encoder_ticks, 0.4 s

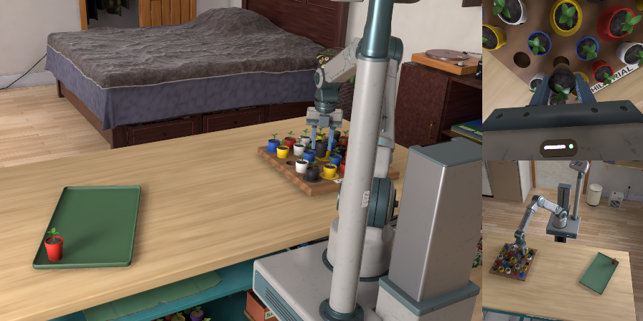R joints 42 40 25 85 -18 60 23, 578 -254 110, -1 1 -100, -59 -81 0, 41. Torso joints 503. Base. Camera -780 771 779, 81 -44 -40, -46 -89 3
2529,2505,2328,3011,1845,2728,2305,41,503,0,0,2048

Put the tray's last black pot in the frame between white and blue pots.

2534,2524,2336,3025,1824,2698,2320,1,503,0,0,2048
